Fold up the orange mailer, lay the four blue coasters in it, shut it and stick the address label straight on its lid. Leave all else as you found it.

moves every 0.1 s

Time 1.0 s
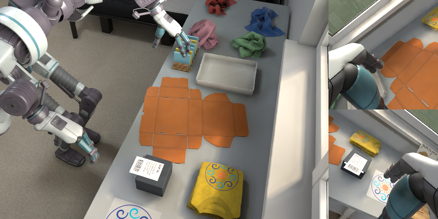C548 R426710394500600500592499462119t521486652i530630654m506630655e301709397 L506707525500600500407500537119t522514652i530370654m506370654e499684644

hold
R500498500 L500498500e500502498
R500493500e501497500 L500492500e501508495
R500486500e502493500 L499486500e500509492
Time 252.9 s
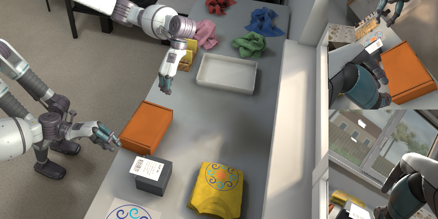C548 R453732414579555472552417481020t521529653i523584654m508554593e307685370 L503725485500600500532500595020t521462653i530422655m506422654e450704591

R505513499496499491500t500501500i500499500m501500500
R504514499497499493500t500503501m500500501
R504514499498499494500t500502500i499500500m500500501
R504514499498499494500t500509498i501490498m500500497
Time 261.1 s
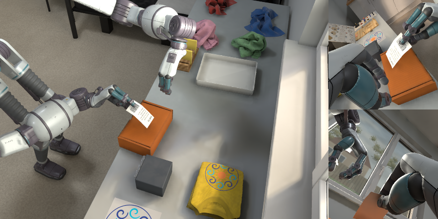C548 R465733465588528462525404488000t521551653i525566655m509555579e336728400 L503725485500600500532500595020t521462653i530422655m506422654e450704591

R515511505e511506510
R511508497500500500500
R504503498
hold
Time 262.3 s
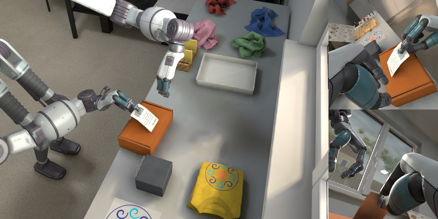C548 R469741464588528462517406471000t521551653i525566655m509556579e338735409 L501728484500600500531500595020t521462653i530422655m506422654e449706591

R499513499e501502503 L496506497500499500500
R500512500501500501500e501502503 L495506497
R500512500501500504500 L495506497
R502508499502500506500 L496505497500499500500
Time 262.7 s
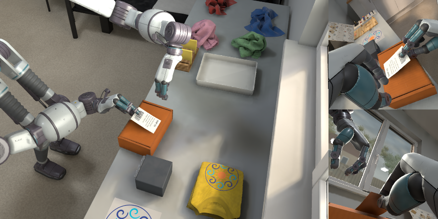C548 R469746464587531463520407470000t521551653i525566655m509556579e338736410 L499731482500600500530500595020t521462653i530422655m506422654e448707591

R502505499504500509500 L496505497
R502503499505500511500 L495506498
R501501499505500512500 L495506497
R502500499505500512500 L496506497500499500500
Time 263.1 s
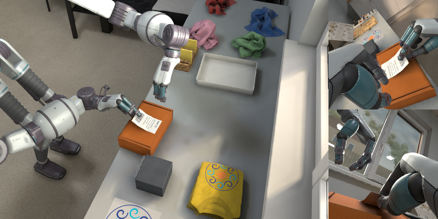C548 R470748464581547465534413463000t521551653i525566655m509556579e337735409 L497733481500600500529500596020t521462653i530422655m506422654e447709591

R502500500505500511500e504496496 L496506497
R502499499505501511500 L495506498
R503500499505500512500 L495506497500499500500
R503500499505500511500 L496505497
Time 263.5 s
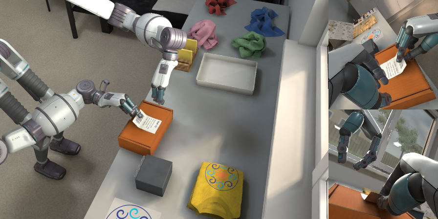C548 R470748464572562469548423457000t521551653i525566655m509556579e338734407 L496736480500600500527500596020t521462653i530422655m506422654e446711591

R501500499503500507500 L498503498
hold
hold
hold
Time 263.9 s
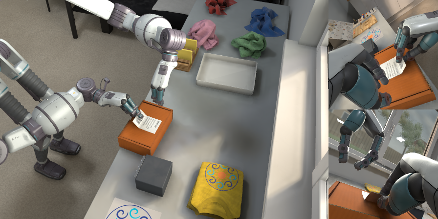C548 R470748464570565470551426456000t521551653i525566655m509556579e339733407 L495736480500600500527500596020t521462653i530422655m506422654e445711591

L491502484
L482505468
L476507459
L477507461e498503476
